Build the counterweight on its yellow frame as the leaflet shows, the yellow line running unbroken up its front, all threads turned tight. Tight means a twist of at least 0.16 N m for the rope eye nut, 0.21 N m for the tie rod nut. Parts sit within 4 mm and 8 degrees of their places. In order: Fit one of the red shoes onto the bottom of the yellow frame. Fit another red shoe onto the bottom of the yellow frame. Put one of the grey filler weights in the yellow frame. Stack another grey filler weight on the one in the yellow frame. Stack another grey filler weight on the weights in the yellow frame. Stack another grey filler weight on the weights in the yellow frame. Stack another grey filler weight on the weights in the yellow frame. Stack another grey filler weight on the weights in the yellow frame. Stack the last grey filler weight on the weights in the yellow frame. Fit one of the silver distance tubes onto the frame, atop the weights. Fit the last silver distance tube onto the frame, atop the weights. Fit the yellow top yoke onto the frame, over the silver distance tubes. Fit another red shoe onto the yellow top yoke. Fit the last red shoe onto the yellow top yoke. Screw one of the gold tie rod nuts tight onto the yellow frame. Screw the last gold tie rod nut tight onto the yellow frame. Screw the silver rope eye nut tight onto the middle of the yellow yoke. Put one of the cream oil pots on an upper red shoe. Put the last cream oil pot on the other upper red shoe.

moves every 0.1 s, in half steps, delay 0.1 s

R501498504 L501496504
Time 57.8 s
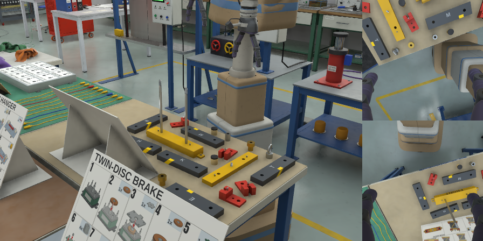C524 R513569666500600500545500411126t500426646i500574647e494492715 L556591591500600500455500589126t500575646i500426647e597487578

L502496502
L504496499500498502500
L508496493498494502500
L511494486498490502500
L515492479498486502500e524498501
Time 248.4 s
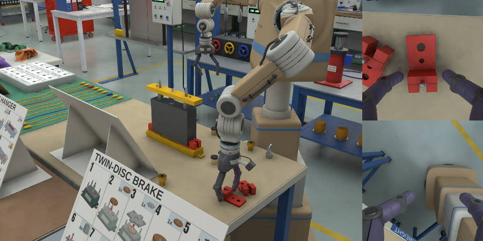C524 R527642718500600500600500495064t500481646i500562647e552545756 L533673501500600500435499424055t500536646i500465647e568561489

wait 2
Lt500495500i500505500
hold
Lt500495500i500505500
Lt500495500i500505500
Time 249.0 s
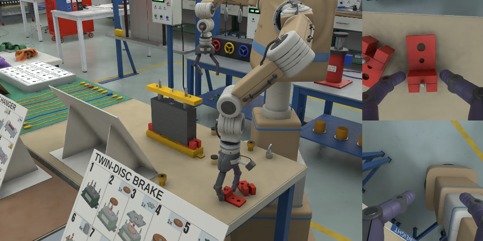C524 R527642718500600500600500495064t500481646i500562647e552545756 L533673501500600500435499424046t500532646i500469647e568561489

Lt500495500i500505500
Lt500495500i500505500
Lt500495500i500505500
Lt500496499i500508498
Lt500485495i500524491
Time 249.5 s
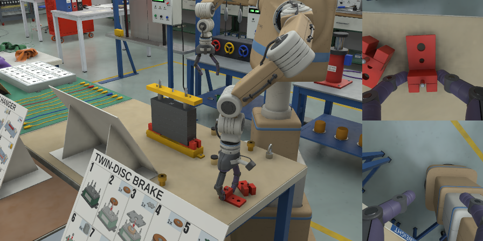C524 R527642718500600500600500495064t500481646i500562647e552545756 L533673501500600500435499424037t500527646i500473647e568561489

Lt500474489i500538481
Lt500471487i500542478
Lt500470487
Lt500471487
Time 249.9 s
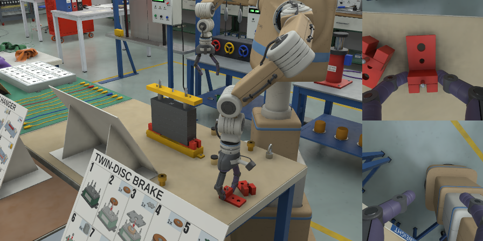C524 R527642718500600500600500495064t500481646i500562647e552545756 L533673501500600500435499424033t500525645i500475646e568561489

hold
hold
L502474502
L501450504500502500500
L497426514500518500500
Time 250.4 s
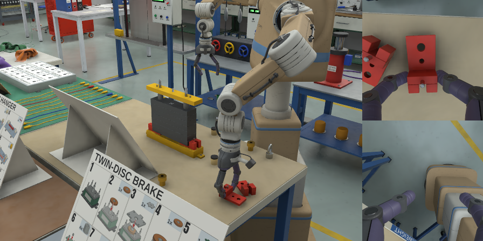C524 R527642718500600500600500495064t500481646i500562647e552545756 L533668501499600500435499424033t500525645i500475646e571559488

L493416525500536498500
L488416538500554498500
L486420548500568498500
L485430552498574498500
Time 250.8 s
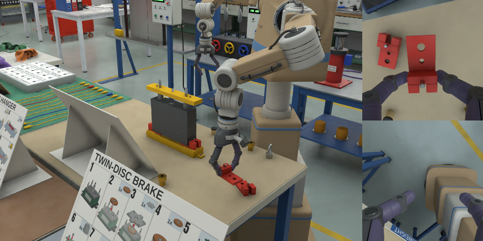C524 R527642718500600500600500495064t500481646i500562647e552545756 L531651508499600500412500452033t500525645i500475646e573556487

L483436552498574500500
L483442550500576500500
L486448548500574498500
L486450548500574498500e457476517
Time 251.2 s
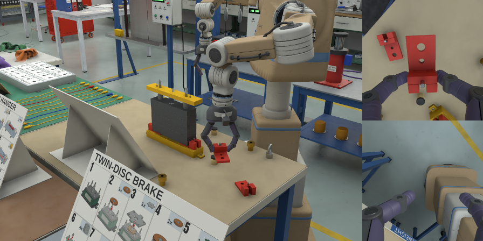C524 R527642718500600500600500495064t500481646i500562647e552545756 L527639518499600500400499504033t500525645i500475646e567553489

L484450548500574498500e455464519
L484452548500574498500e455456521
L486456546500572500500e458454526
L486456546500572500500e460454526
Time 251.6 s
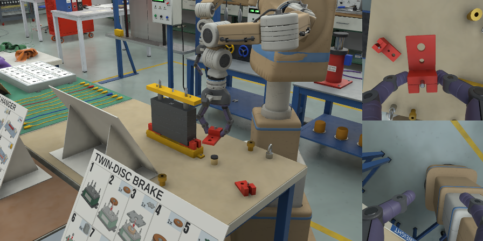C524 R527642718500600500600500495064t500481646i500562647e552545756 L523630528500600500416500555033t500525645i500475646e559545493

L486456548500574500500e462456526
L486458548500574498500e460452534
L484458548500572498500e464454533
L485458550502572500500e468460536
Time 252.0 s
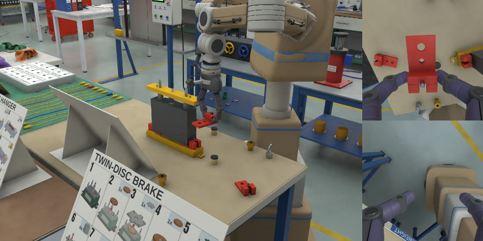C524 R527642718500600500600500495064t500481646i500562647e552545756 L520621538500600499457501590033t500525645i500475646e551535499

L485458552502572500500
L484458554500574500500e466456544
L484460556500574498500e469450551
L481458561500572498500e467454556
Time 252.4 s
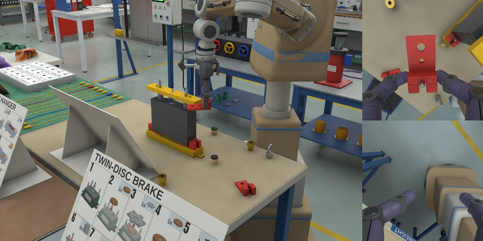C524 R527642718500600500600500495064t500481646i500562647e552545756 L516613550500600499510501600033t500525645i500475646e544526508

L480458563502570500500e472462555
L480458573502572500500
L480462575502568500500
L482472572502554500500
